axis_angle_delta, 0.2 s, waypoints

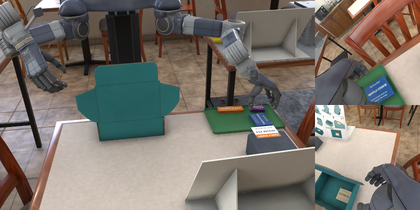R 573 -194 1010, -36 57 -74, 91 6 -41, 54, tips 15 12 124, 21 81 125, 4 81 125, -12 82 122, -27 84 109. L 558 490 829, 0 0 -100, 2 -100 0, 72, tips 15 -3 124, 21 -90 126, 4 -90 125, -12 -91 121, -27 -89 109. Base. Camera 1527 30 1428, -86 7 -50, 10 99 -4

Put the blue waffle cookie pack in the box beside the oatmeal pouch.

right position: 0.0 0.0 0.0; gripper: 5.3; thumb: -0.1 0.1 0.0; index: 0.0 0.0 0.0; middle: 0.0 0.0 0.0; ring: 0.0 0.0 -0.1; little: 0.0 0.0 0.0
left position: -0.1 -0.2 -3.5; rotation: -0.02 0.11 0.99 0.5; gripper: 7.2; thumb: 0.0 0.0 0.0; index: 0.0 0.0 0.0; middle: 0.0 0.0 0.0; ring: 0.0 0.0 0.0; little: -0.1 -0.4 -0.1
base: 0.0 0.0 0.0
